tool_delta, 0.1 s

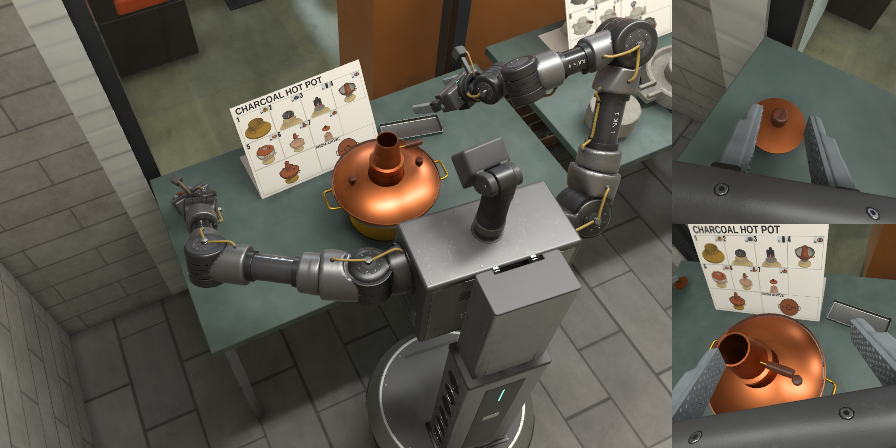R 188 1165 1151, -55 66 50, 67 0 74, 110. L -528 1555 1159, -51 59 63, 78 0 63, 38. Base. Camera 1623, -4 83 55, 100 4 0

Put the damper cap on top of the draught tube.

R500500500 L498500505 B500500500
